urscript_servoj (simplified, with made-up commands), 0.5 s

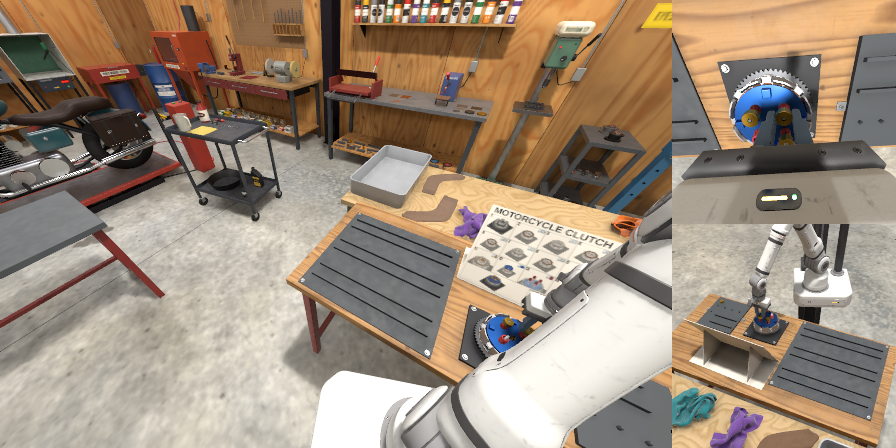R joints 48 24 123 -1 34 154, 347 -317 956, -1 0 -100, -36 -93 0, 23. Torso joints 546. Base. Camera 5 164 1584, 73 12 -68, 17 -99 0
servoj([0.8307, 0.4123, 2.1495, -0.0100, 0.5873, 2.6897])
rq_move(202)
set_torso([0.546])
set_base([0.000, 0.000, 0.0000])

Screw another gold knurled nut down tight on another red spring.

servoj([0.8294, 0.4095, 2.1541, -0.0150, 0.5798, 2.7930])
rq_move(168)
set_base([0.000, 0.000, 0.0001])
